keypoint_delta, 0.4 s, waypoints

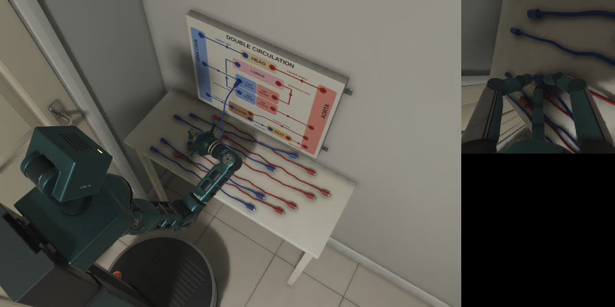R -169 1228 758, -50 71 50, 50 71 -50, 23, tips 0 -20 152, 17 10 153, -16 9 152. Base. Camera 1262, -2 87 50, 100 2 0

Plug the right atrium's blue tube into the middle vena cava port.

R496507504509510495494488510t500507498i493496497m506497498 B500500500
